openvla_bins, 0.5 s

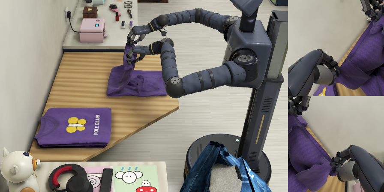R -68 -304 2064, -49 70 52, -82 -17 -55, 0, tips 15 48 121, 26 55 125, 5 57 125, -12 51 122, -28 53 109. L -64 -179 1887, -49 74 46, 83 56 -1, 0, tips 15 -48 121, 19 -60 126, 4 -55 124, -12 -52 122, -28 -53 109. Base. Camera 1859, 2 -82 -57

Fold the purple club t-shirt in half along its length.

149 151 144 128 125 133 0 128 128 128 128 128 128 128 128 128 128 128 128 128 128 128 149 150 144 127 124 133 0 128 128 128 128 128 128 128 128 128 128 128 128 128 128 128 128 128 128
